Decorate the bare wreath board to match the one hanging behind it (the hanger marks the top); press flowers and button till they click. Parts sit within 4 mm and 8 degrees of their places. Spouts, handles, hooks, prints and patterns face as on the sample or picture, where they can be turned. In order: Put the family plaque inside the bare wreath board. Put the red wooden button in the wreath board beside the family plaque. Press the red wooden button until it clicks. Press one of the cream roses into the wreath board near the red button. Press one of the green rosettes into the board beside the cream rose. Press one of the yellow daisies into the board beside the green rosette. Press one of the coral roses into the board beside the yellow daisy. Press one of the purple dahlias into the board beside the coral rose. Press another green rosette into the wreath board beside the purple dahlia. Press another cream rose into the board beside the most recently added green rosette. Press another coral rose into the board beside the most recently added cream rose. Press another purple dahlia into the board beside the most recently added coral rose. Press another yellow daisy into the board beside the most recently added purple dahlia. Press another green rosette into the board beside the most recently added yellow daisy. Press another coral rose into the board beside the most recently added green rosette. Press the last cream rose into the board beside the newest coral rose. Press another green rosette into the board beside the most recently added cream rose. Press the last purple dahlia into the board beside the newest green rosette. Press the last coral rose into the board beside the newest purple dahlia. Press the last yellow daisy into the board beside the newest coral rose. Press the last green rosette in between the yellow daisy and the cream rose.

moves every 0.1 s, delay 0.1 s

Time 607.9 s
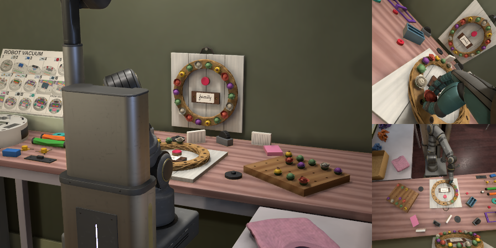C515 R462635677500600500547500588020t512523604i520555605m505555604e461562579

R501516500
R501511500
hold
hold
hold
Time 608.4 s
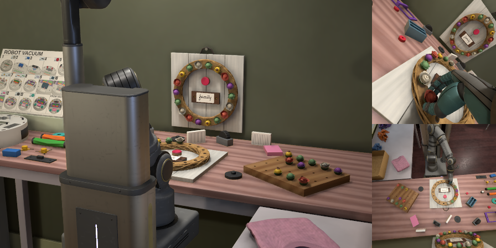C515 R463639677500600500547500588022t511520604i520555605m505555604e460562580

Rt504524493i499489497
hold
R500504500t502513497i499494498m500495498
R500501500t500501500i499499500m500499500
R501495500t500500499i499500500m500501500
R501486500t500500499i499501500
R510478499500499500500t500500499i500501500m500501500
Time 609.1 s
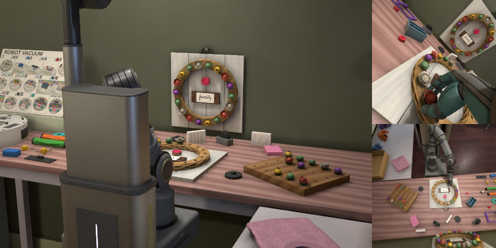C515 R463638677500600500547500588029t511516604i520558606m505558605e460562580

R525471498t500499500i500501500m500502500
R544475495500498500500t501494500i500508500m500508500
R559483493500497500500t501491501i500512500m500511501
R569493491500497500500
R573498490500497500500t501496500m500505500
